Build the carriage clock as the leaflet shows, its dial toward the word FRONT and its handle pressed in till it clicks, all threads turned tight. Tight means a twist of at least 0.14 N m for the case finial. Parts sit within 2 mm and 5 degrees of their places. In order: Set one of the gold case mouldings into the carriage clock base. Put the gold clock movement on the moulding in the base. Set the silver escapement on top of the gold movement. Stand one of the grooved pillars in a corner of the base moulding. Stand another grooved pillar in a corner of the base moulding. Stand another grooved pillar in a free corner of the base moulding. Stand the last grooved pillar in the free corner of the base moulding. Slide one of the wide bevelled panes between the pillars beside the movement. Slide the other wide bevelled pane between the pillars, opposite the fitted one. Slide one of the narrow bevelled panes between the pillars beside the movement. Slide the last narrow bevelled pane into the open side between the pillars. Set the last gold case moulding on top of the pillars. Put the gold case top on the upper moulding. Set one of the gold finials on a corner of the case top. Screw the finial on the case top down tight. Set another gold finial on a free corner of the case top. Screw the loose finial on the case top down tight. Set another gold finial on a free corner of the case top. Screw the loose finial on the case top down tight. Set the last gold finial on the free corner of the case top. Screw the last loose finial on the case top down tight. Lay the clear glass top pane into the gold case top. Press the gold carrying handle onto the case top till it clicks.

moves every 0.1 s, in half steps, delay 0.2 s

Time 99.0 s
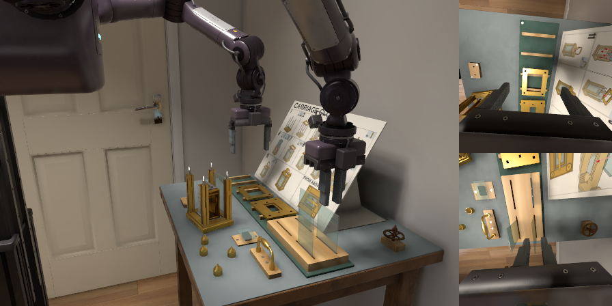C516 R549571404500600500594500533020e508463354 L512565489500600500595500532098e455457518

R498516500
hold
R498500500
hold
hold
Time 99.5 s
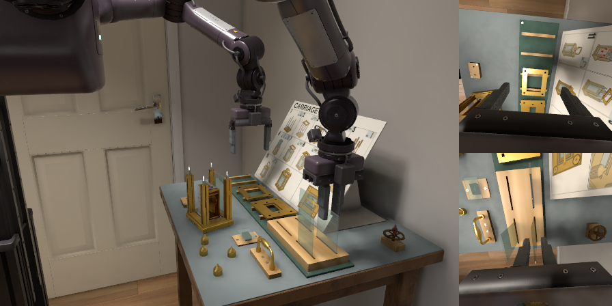C516 R549577404500600500594500533020e508466355 L512565489500600500595500532098e455457518

R498498500500500498480
hold
R496496500500500500500
hold
hold
hold
